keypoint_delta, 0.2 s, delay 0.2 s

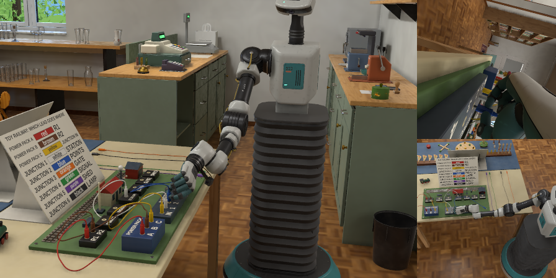R -122 598 1480, -82 44 -37, 41 0 -91, 0, tips 18 36 106, 19 56 108, 6 45 63, -10 43 56, -22 42 51. Base. Camera 1416, 1 26 96, 100 -2 0

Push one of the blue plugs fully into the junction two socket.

R501511502503500496499500504t503515492i504484488m500500500r500500500l500499501 B500500500
